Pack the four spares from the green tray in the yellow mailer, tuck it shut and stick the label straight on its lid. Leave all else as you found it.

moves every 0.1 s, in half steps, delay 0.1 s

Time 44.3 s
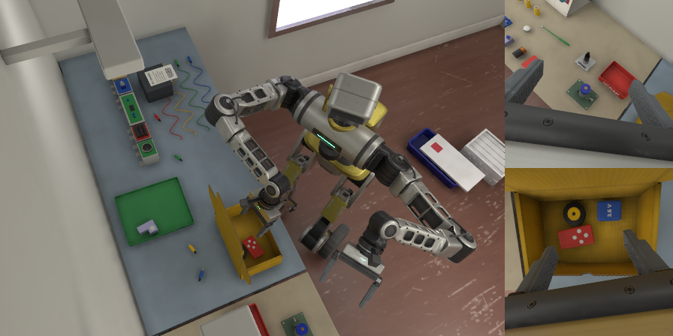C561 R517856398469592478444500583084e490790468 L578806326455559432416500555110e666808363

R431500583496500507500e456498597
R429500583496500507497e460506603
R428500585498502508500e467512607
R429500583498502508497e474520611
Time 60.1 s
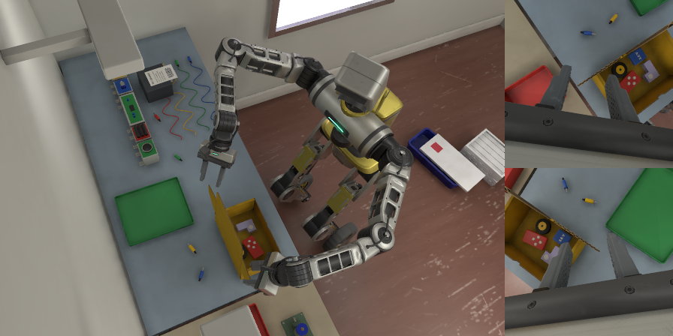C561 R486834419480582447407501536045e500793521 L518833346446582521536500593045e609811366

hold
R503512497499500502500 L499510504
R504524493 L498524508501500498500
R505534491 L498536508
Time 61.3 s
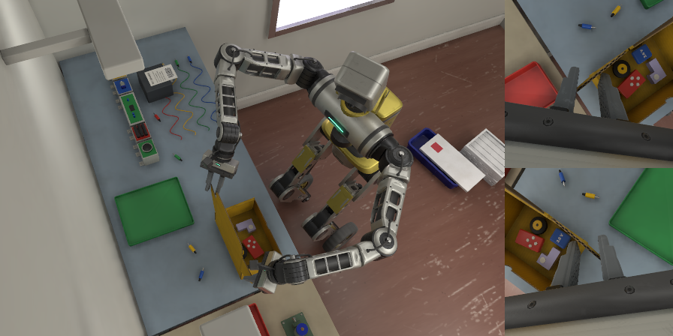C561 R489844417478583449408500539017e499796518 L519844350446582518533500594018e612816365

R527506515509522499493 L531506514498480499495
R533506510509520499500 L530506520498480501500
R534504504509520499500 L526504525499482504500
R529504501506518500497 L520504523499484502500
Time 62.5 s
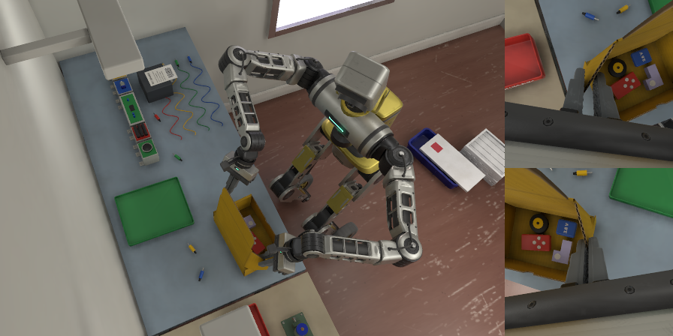C561 R501846418467588464422496562003e503789508 L528846359441580501507503600013e631817361

R521504486495538503500 L501502523504470507500
R519502485495536503500 L497504524504480507503
R515502486495534503500 L495504522503488505500
R513504485493532502500 L494506521502496501512
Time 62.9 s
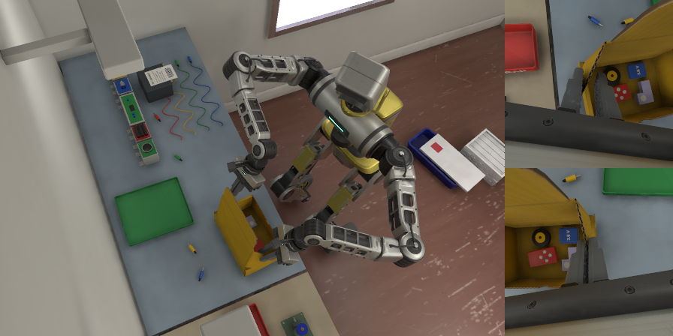C561 R505846415456585473445498583003e508786498 L528846365438578491486501599016e633818361

R511504485493532502500 L491504522502500501500
R510504486495530503500 L489502524
R507502490498518501500 L491500516
R506502495498504499500
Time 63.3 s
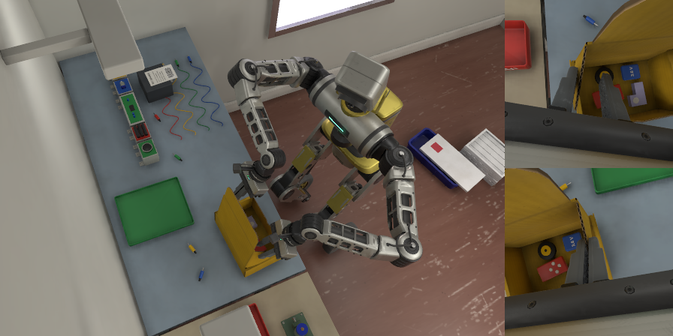C561 R507847413449584480463500593003e511785492 L527847368438578491486500599029e631818361

L496500505
hold
hold
R510510503495494511500 L505506510501508504496
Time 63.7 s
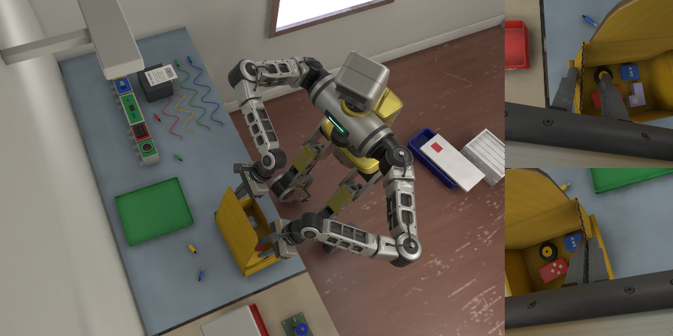C561 R507847413449584480464501593003e512785491 L526847368438578491485500599029e630818361

R518518510489490524500 L514512515500514508500
R522524511487488529500e512486495 L519516514500520508500
R520524510489490528500 L517518512500522506500
R520526510488492526500 L517520514500516506500
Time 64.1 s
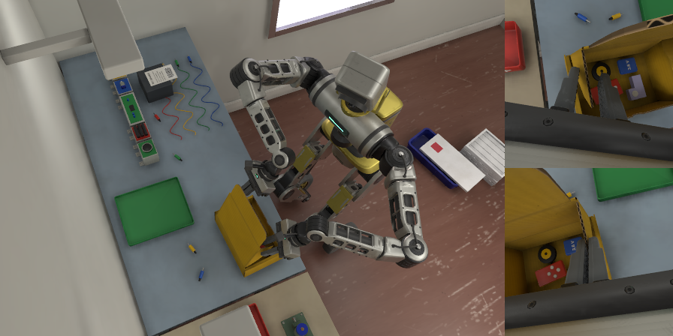C561 R510850416437572471459501591003e513783491 L530849370433575497495500600026e636820361

R519528508486496525500 L517522514500508506500
R519528506485498527500 L515524513500504506500
R517530505487498528500 L514526510500502506500
R515530505488496526500 L514526510502502507500
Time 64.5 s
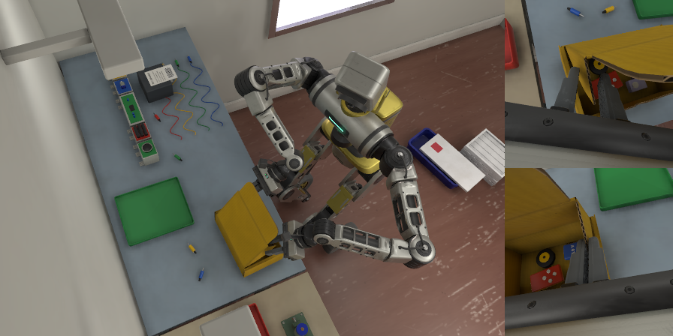C561 R514855418424553463458502591003e517784484 L534853372430571500500501600026e642822361

R513530504486496525500 L512526510
R511532504489494528500 L510528509501502504500
R509530505492492527500e533530454 L510524509500500506500
R506518502497494518500e521518471 L522510511
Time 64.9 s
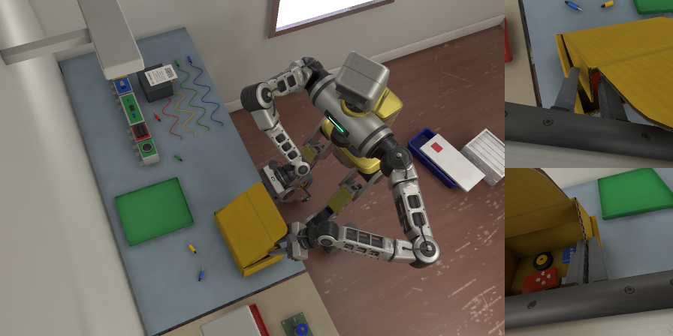C561 R516861419415533458455500589003e522791474 L537859374427568500500500600026e647824362

Re507508490 L535494515499502502497
L552476522500502500500
L563464528501500498487
L563450534502494494500
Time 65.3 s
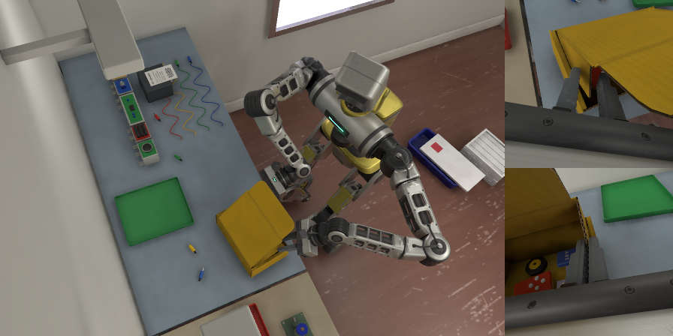C561 R517863420415528456454499589004e525793470 L546857377427568499499500600015e655823363

L555440544501492490493
R498502499 L539432552500490487493
L518430558500490487495
L491436558502490486500e419466479
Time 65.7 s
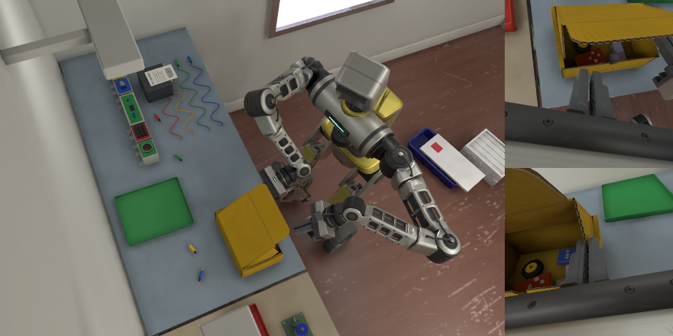C561 R517863419415528455453499588003e524793471 L556844387432573494491500600004e660819365

R498502499500500500500 L477450547501490490500
L484476524
L496494505
hold
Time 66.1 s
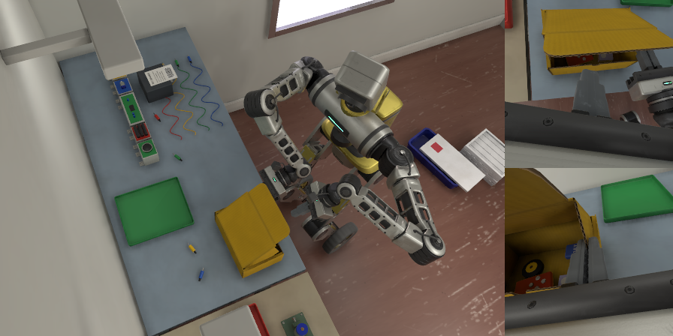C561 R517863420415528456454499589003e525793470 L553835395436577491486500599000e646813361

R500500500 L498498501500500500500
L487488509501500496500
L476480516
L465478527499500496500
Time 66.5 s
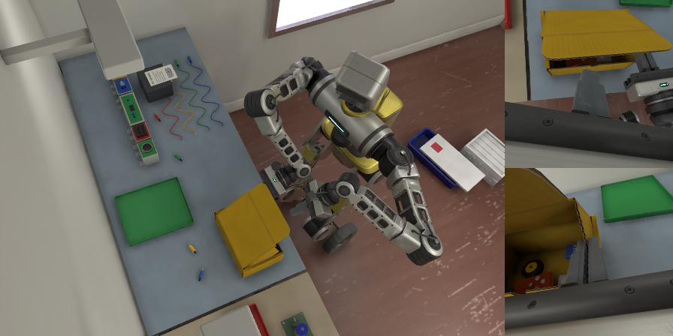C561 R517863420415528456454499589003e525793470 L551834396437578491486500599000e644812361

L461482532499500496500
L468490530
L477502522
L482516511
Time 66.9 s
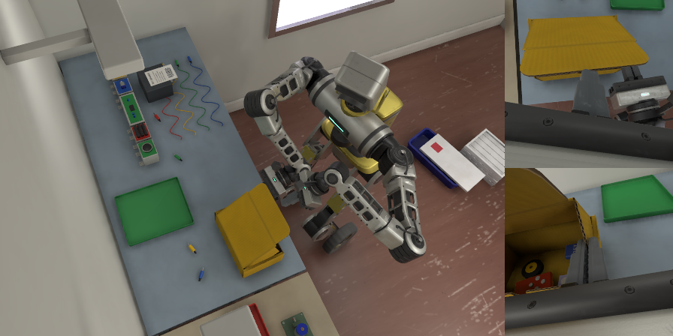C561 R517863420415528456454499589003e525793470 L544831402439579491486500599000e630809361

L486528504
L493532502
L501534504
L509534505
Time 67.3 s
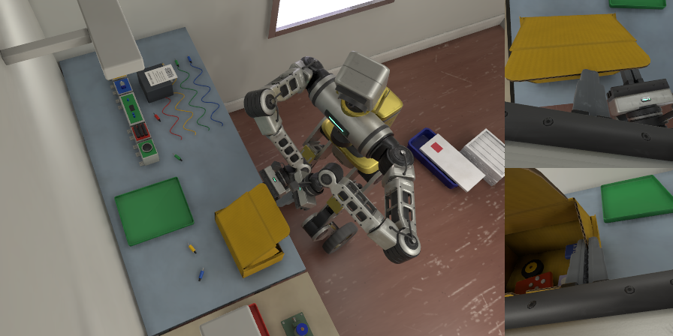C561 R517863420415528456454499589003e525793470 L542836404439579491486500599000e627811362

L513538506
L509542505
L506546502
L502546501e509512499
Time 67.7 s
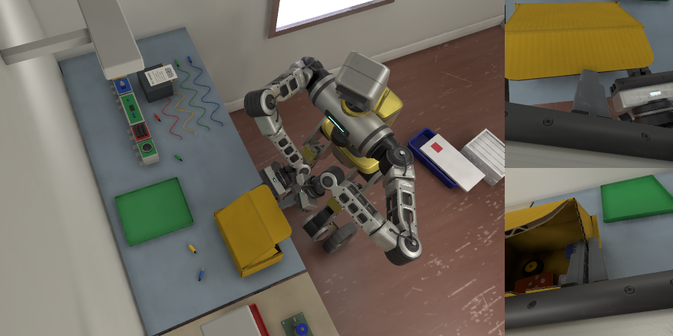C561 R516863420415528456454499589003e524793470 L544844405439579491486501599000e629814361

L498544499e504512499
L494538498
L494526498
L498500499
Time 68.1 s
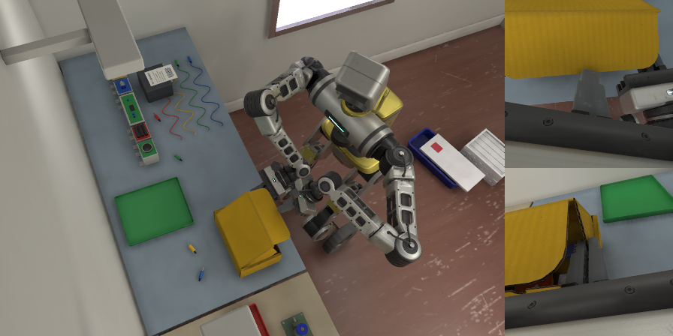C561 R516863420414528456454499589003e524793470 L544852405439579491486500599000e630817361

R504498499500498500513 L501480502
L501484502
hold
L500500500
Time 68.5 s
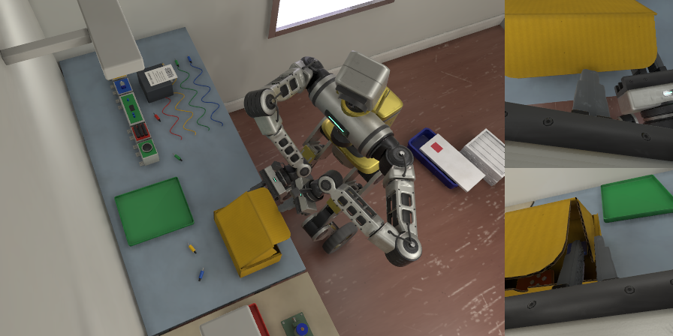C561 R517863420415528456454499589016e525793470 L545849405439579491486500599000e630817361

R504498501
R520494510
R530488524501500498500
R520480537505494491500
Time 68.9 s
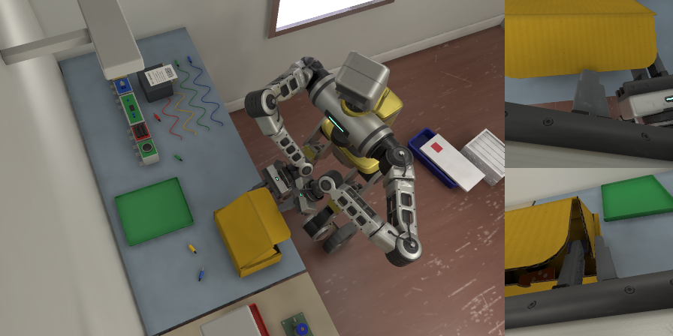C561 R520862421415528456453499588016e525793470 L545849405439579491486500599000e630817361

R498476547509490484500
R473476548513488479500
R455478538516486476503e446440613
R445478515517490472500e456450616
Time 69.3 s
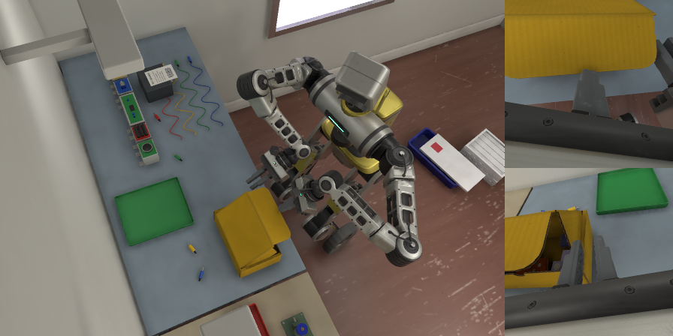C561 R518857431423542452447499585016e518784482 L545849405439579491486500599000e630817361

R440480492520494470506e469468601
R433482471520498470500e480482573
R434486457520500470513e488494540
R438492441519502472500e495506503
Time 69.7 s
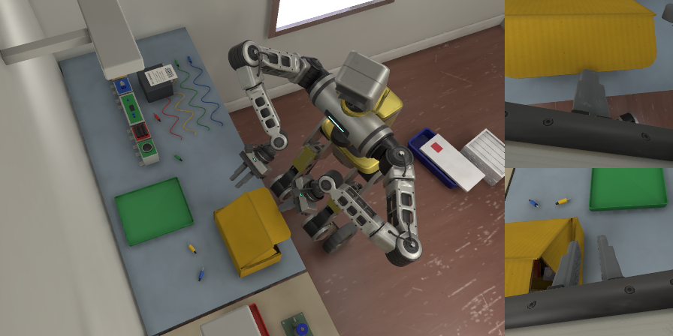C561 R504853428436564457444500583035e511776503 L545849405439579491486500599000e630817361

R446502429518506474522
R458514418515510477500
R473526412513512479519 L498502499
R483538411512512483500
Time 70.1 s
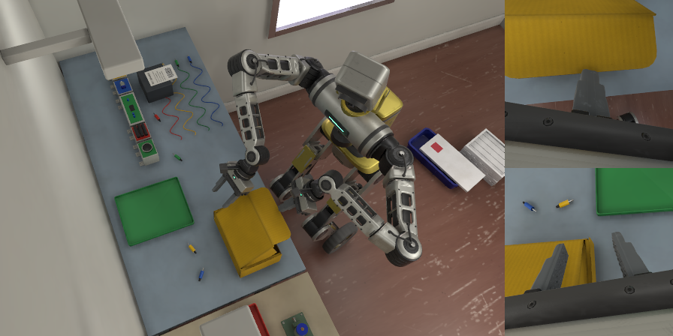C561 R493854412448580469448500586073e511781498 L545849405439579491486500599000e630817361

R493548414511510485512
R504556424509510486500
R510560438506508487500 L500504500
R505558462504504493500 L502510501
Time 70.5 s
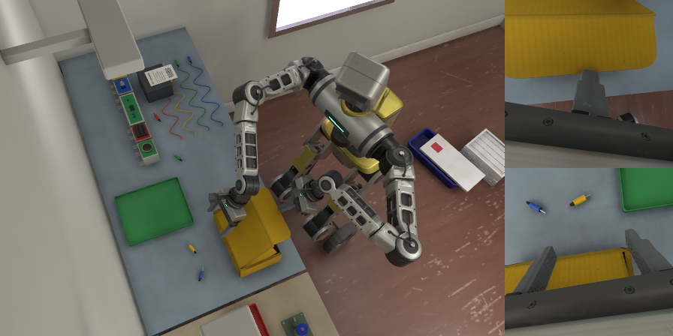C561 R492864395457588478455500590089e516795478 L545849405439579491486500599000e630817361

R500550485 L503516503
R504536499 L503522503
R511522505 L502530501
L495536496501500502500
